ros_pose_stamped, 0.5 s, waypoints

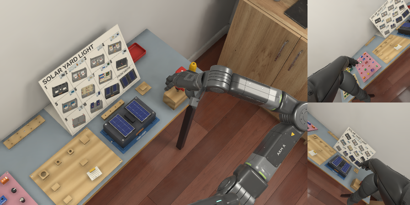R 360 -390 1193, 0 0 -100, 100 0 0, 96, tips 15 -12 123, 21 106 124, 4 106 125, -13 107 122, -28 104 102. L 388 273 1171, 0 0 -100, -97 24 0, 96, tips 15 12 123, 21 -106 124, 4 -106 125, -13 -107 122, -28 -104 102. Base. Camera 58 264 2347, 27 -43 -86, -78 -62 6
right_pose: {position: {x: 0.3601, y: -0.3896, z: 1.1933}, orientation: {x: -0.707, y: -0.707, z: 0.000, w: 0.000}}
right_gripper: {position: 0.0960}
right_thumb: {thumb_x: 0.0149, thumb_y: -0.0120, thumb_z: 0.1231}
right_index: {index_x: 0.0211, index_y: 0.1056, index_z: 0.1242}
right_middle: {middle_x: 0.0039, middle_y: 0.1063, middle_z: 0.1253}
right_ring: {ring_x: -0.0125, ring_y: 0.1067, ring_z: 0.1216}
right_little: {little_x: -0.0282, little_y: 0.1044, little_z: 0.1022}
left_pose: {position: {x: 0.3881, y: 0.2728, z: 1.1713}, orientation: {x: -0.615, y: 0.788, z: -0.001, w: 0.000}}
left_gripper: {position: 0.0960}
left_thumb: {thumb_x: 0.0150, thumb_y: 0.0120, thumb_z: 0.1231}
left_index: {index_x: 0.0211, index_y: -0.1057, index_z: 0.1242}
left_middle: {middle_x: 0.0040, middle_y: -0.1063, middle_z: 0.1253}
left_ring: {ring_x: -0.0125, ring_y: -0.1069, ring_z: 0.1216}
left_little: {little_x: -0.0281, little_y: -0.1044, little_z: 0.1022}
base: {forward: 0.0000, left: 0.0000, turn_left: 0.000}

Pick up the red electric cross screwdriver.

right_pose: {position: {x: 0.3620, y: -0.3926, z: 1.1916}, orientation: {x: -0.707, y: -0.707, z: 0.000, w: 0.001}}
left_pose: {position: {x: 0.3899, y: 0.2700, z: 1.1714}, orientation: {x: -0.615, y: 0.788, z: 0.001, w: 0.000}}
base: {forward: 0.0828, left: -0.1192, turn_left: -0.046}
